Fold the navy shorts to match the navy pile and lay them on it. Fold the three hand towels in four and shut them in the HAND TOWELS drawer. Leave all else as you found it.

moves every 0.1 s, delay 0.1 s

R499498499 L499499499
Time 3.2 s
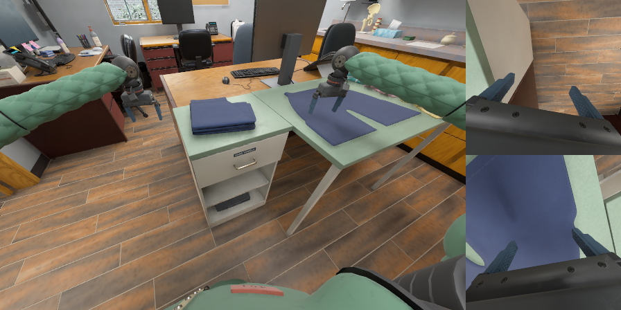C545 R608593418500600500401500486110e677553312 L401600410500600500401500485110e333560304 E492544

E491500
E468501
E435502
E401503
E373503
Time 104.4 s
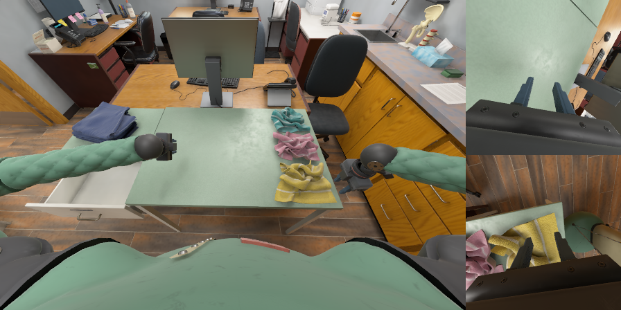C554 R615653319500600500502500400043e698549238 L435643365501579562501438579040e320587281 E500554

R500502499500500500497 L548503496490500500500e536527550
R500502498 L547503496490500500500e538526547
R500501498 L547502495491501500500
R500500498 L546502494492501500500
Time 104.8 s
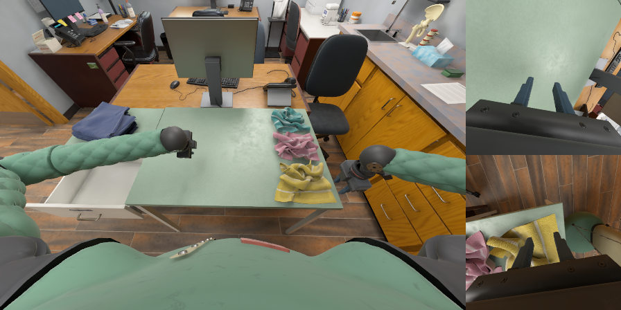C554 R615655318500600500502500400040e698549237 L456645364501587549501451587040e334598301 E500554

R499501498 L546503492492501501500
R499501498 L545503489492501501500
R500502499 L545502485492502500500
R500502499500499500500 L544503483492502500500e543517530
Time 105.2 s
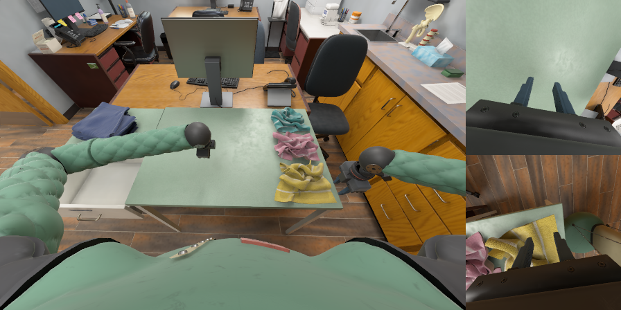C554 R615656318500600500502500400040e698549238 L475647361501592539503461592040e352608317 E500554

R499501498 L544503480492502500500
R499501498 L544503477492502500500
R500501498 L543504475492501500500
R500502498 L544504474493501500500
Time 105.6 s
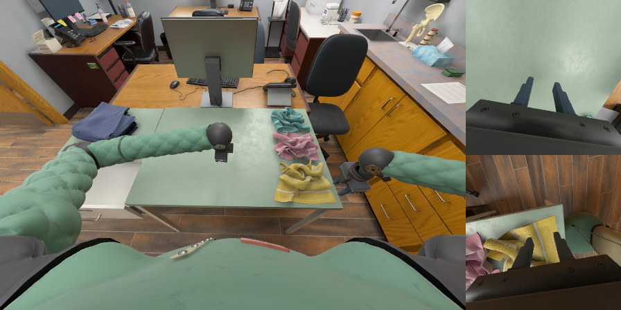C555 R615657317500600500503500400040e698550238 L494648353501596528506472596040e369615328 E500554

L544504473493502500500e548507524
R499501499 L543504473492502501500e545493530
R499502499 L543504473492502501500e545484533
R500502498 L541506473492501500500e545493524
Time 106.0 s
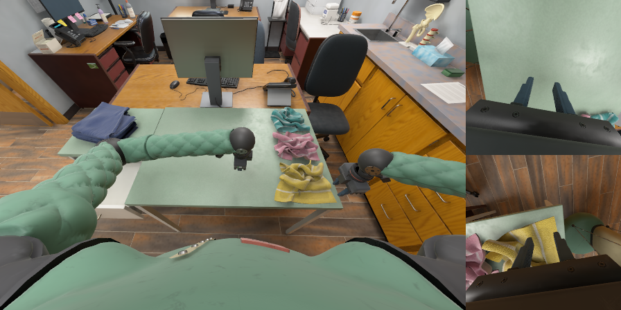C555 R615658317500600500503500400040e697550238 L512650342501599517508483598040e388618338 E500554

R500501498 L541506473492502500500e545494521
R500501498 L541506474493502500500e546493520
R499502499 L541506476495502500500e547499514
R500502498500499499500 L541508477496502500500e547510506
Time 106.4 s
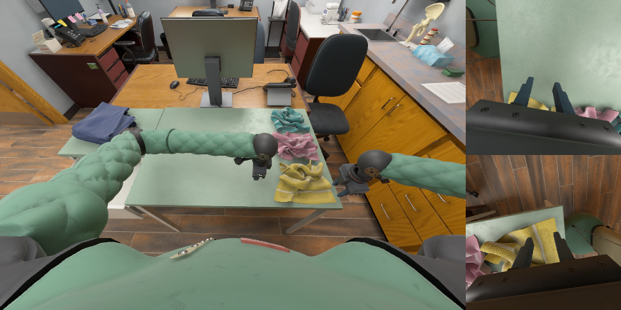C555 R615659317499600500503500400040e697550238 L530653332500600506511494599040e406614347 E500554

R500501498 L540510476497502500500
R499501498 L539511476498502499500
R499501499 L536511477499502499500
R499501499 L530510480499502500500
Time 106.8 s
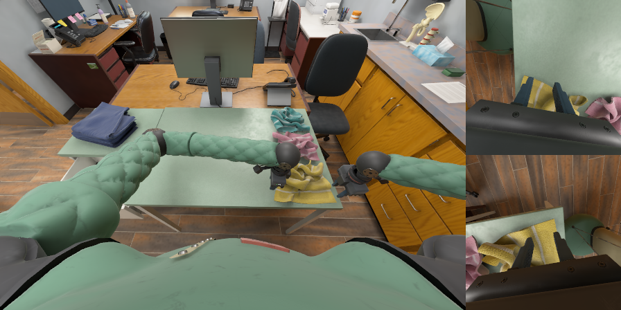C555 R615661316500600500504500400040e697550238 L547658322500600502514498599040e425619348 E500554

R499500499 L522507485
R499500499 L515505490499501500500
R499499499 L507502494
hold
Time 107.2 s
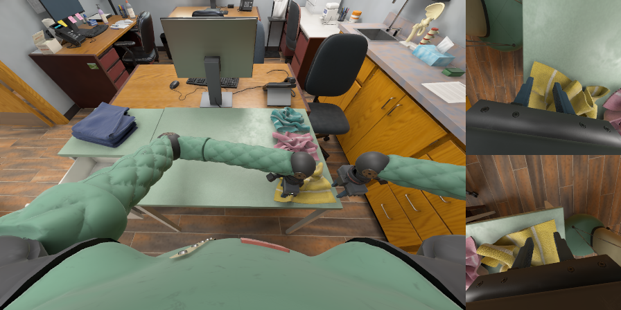C555 R615662316500600500503500400040e697551239 L557662316500600500516500599040e436623347 E500554

hold
hold
hold
hold
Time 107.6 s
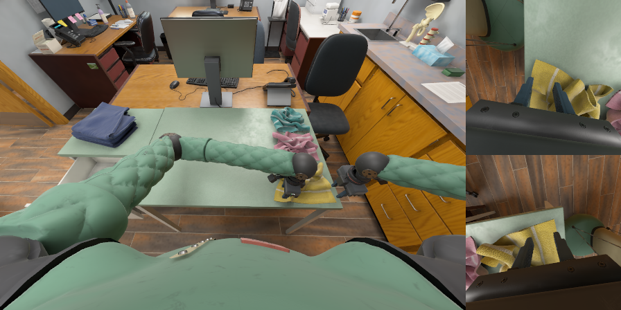C555 R615662316500600500504500400040e697551239 L558662316500600500516500599040e437623347 E500554

R498498499
hold
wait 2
R499503498 L498503499500501500500
R499509498500499500500 L497509499500502500500
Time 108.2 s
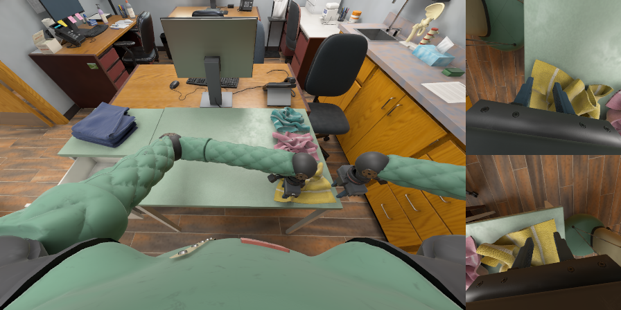C555 R615661316500600500503500400040e697551239 L558662316500600500516500599040e437623347 E500554

R499515498500498500500 L496515500500504499500
R498518498 L495517501500504499500
R498519497500498500500 L495518500500505500500
R498517498 L495517499500504500500
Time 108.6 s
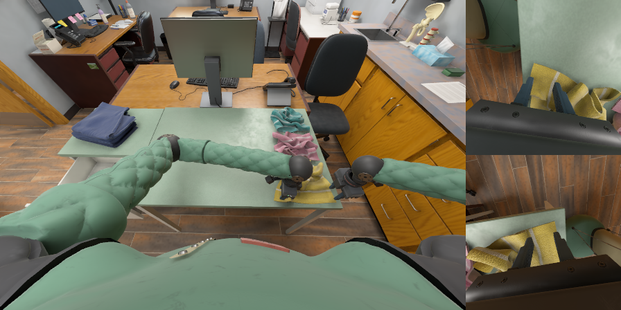C555 R614668316500600500505500400040e697553242 L556668316500600500520500598040e435625346 E500554

R499513498 L496513499500503500500
R498509498501499500500 L496508500500502500500
L498503500
hold
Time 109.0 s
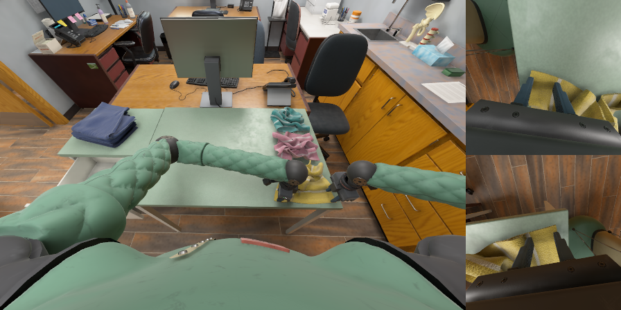C555 R614674315500600500507500400040e696556244 L555674316500600500525500597040e433626345 E500554

R500498499500500500500
L499499499
hold
hold
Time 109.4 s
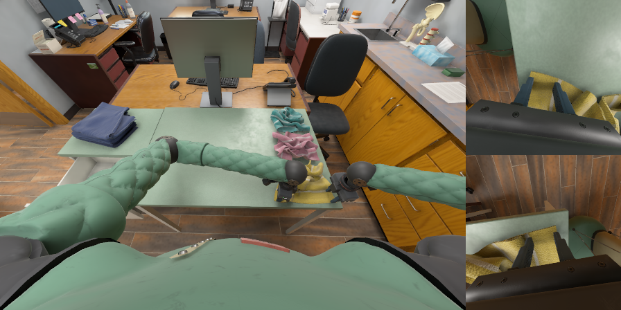C555 R614674315500600500508500400040e696556244 L555675316500600500525500597040e433626345 E500554

hold
hold
L499498498
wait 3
R499499499 L499500500
R499500499
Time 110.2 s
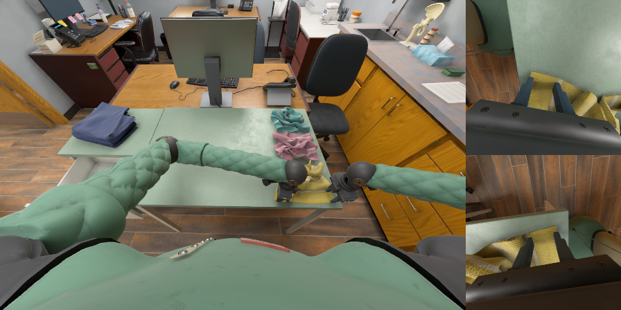C555 R614674315500600500507500400040e696556244 L555674316500600500525500597040e433626345 E500554

R499501499 L499501499
R499501499 L499501499
R499501499 L499502499
R499501499 L499502499
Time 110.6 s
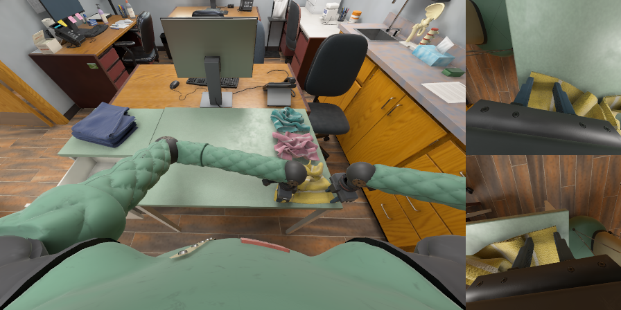C555 R614675315500600500507500400040e696556244 L555675316500600500525500597040e433626345 E500554

R499501499
hold
R499501499500500500490 L499501499500501500492
R499501499500500500490
R499501499500500500490
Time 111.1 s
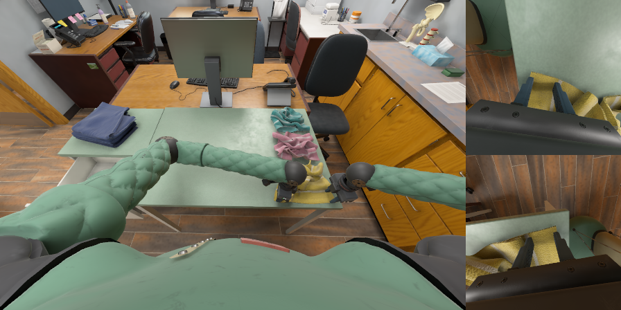C554 R614675316500600500507500400040e696556245 L555675316500600500526500597033e433626345 E500554

R499500499500500500496
R499501499500500500503
hold
R499500499500500500490 L499501499500500500493
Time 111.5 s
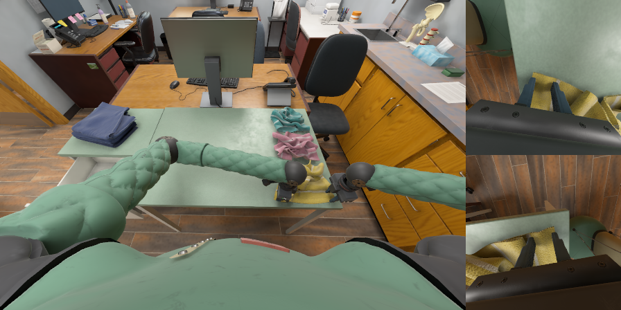C554 R614675316500600500507500400033e696556245 L555675316500600500526500597032e433626345 E500554

R499500499500500500490
R499501499500500500490
R499501499500500500503
R499501499500500500495 L499501499500500500493
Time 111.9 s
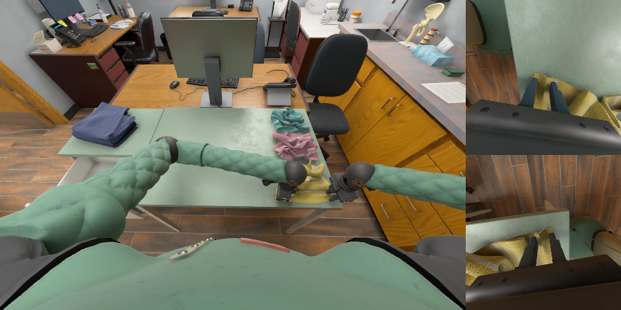C554 R614675316500600500507500400026e696556245 L555675316500600500526500597025e433626345 E500554

hold
R500500499
hold
R499501499500500500492 L499502499500500500493
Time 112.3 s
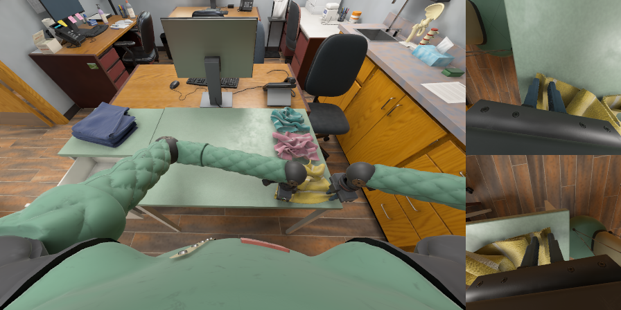C554 R614675316500600500507500400019e696556245 L555675316500600500526500597019e433626345 E500554

L499501499
hold
hold
R499501499500500500496 L499501499500500500496
hold
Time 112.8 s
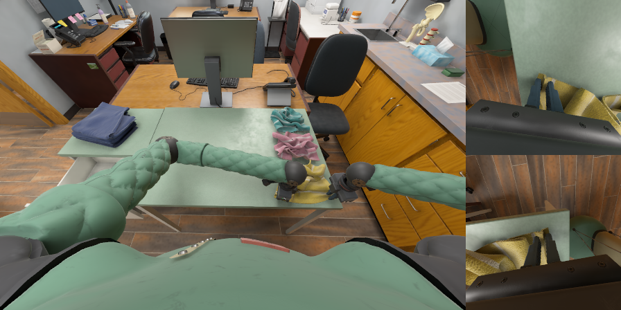C554 R614675316500600500507500400011e696556245 L555675316500600500526500597012e433626345 E500554

hold
hold
hold
hold
hold
hold
hold
hold
hold
hold
hold
L499502498
hold
L499501499
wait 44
R499493500500501500500 L499494500500498500500
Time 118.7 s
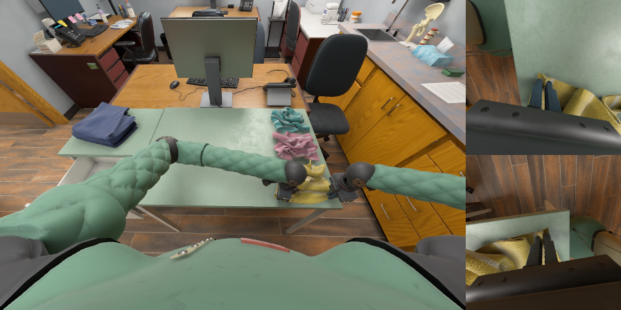C554 R614675316500600500507500400006e696556245 L555675316500600500526500597007e433626345 E500554

R499484502500502500500 L498485503500495500500
R499473505500503499500 L498474506500492500495
R499465507500503499500 L497465508500490500500
R498460509500503500500 L497460508500489500500
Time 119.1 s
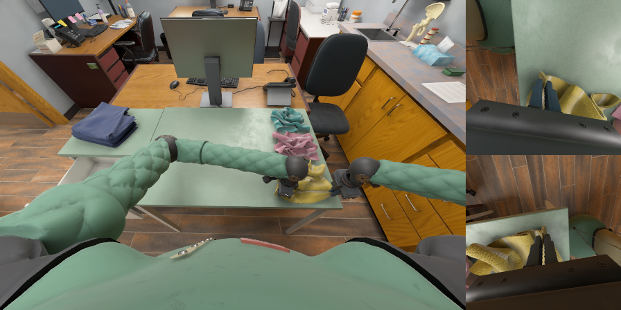C555 R614668317500600500504500400006e696554243 L554668318500600500518500598005e432625346 E500554

R498458510500504500500 L497459510500489500500e503477515
R498457511500504500500 L497457511501491500500e504463523
R498457512501503500500 L497456513502493500500e503452527
R498458513502501500500 L496458513502496500500e502450525
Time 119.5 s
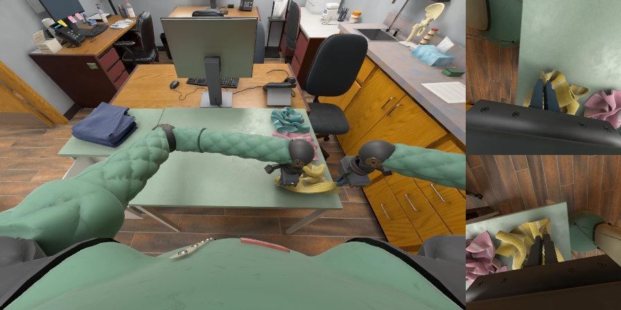C555 R614651322500600500499500400006e697550239 L554651323500600501504499600004e433615352 E500554

R497456514503500500500 L495456515503498500500e501454521
R496458514504500500500 L494457514503500500500e499449521
R496457515504500500500 L494457515503500500500e499448519
R496457516503500500500 L494457516503500500500e498456514
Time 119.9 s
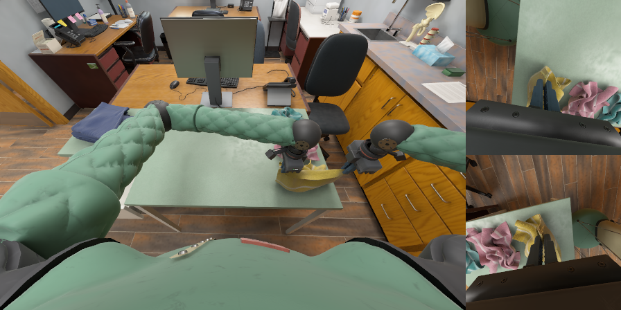C555 R613633328500600505499505400006e697547237 L552633329500600505502495600004e432595361 E500554

R495458516503500500500 L494459515503500500500e497457511
R494459515503500500500 L493458515504500500500e494448512
R494459515504500500500 L492458515504500500500e494454509
R493458514504500500500 L491458514504499500500
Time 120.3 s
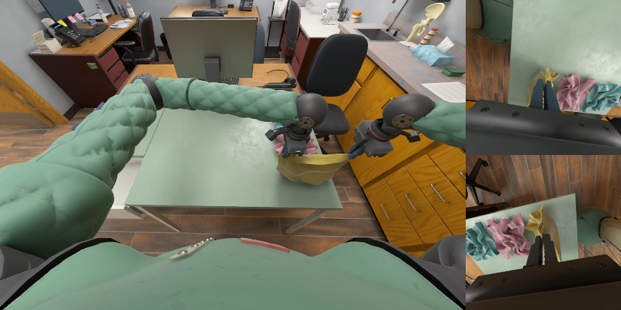C555 R611616335500600509499509400006e697547238 L550617336500600510502490600004e430574366 E500554

R493459513504500499500 L490459513504499500500e494472503
R492459513504500499500 L489459513504500500500e489454504
R490460513504500500500e499503518 L488459513505500500500e489448502
R488458512505500500500e499501511 L486458512505500500500e487458500
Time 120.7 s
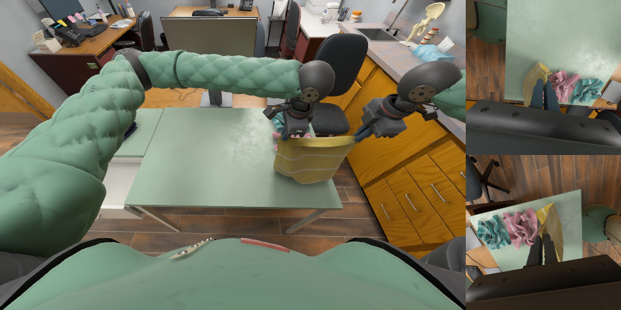C555 R609599341501599515499515401006e697547242 L546599342500599515502485599004e426557368 E500554

R485455512506500500500 L484455512506500500500
R481456511505500500500 L480456511506500500500
R478454512505500500500 L478454511506500500500
R477456511505500500500 L476457511505500500500
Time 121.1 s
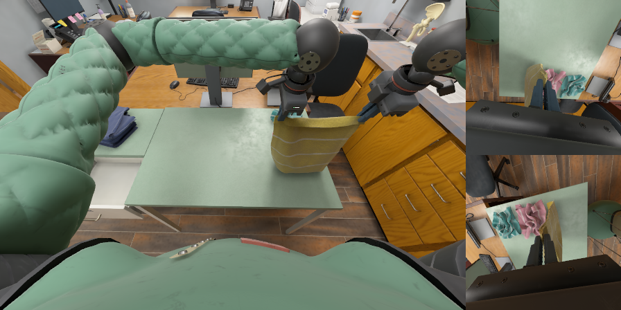C555 R602582346500597522499522403006e696548251 L539582347500597522502478597004e419541368 E500554

R475457511506500500500 L474457511506499500500e477469492
R473460511506500500500e491498542 L473460510506500500500e471456488
R472463510506500499500e489496544 L472462510506500500500e469458486
R471467509505500499500e487496544 L470466509506500500500e469471486
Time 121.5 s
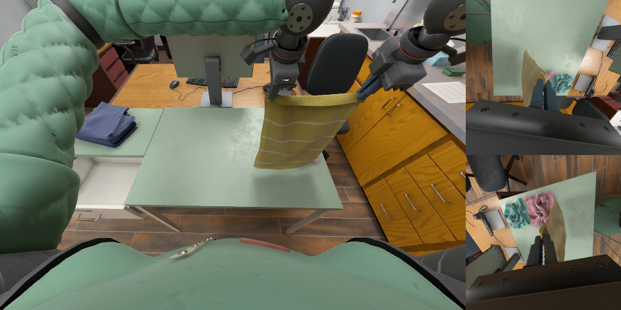C555 R592565351500595530499530405006e693548266 L529565352500595530502470595004e408527363 E500554

R470473509505500500500 L470473509506500500500e470486488
R470479510505500500500 L470479510505500500500e471494489
R470484510504500500500 L469484510504500500500e470499489
R468487509503500500500 L467487509504500500500e468500487
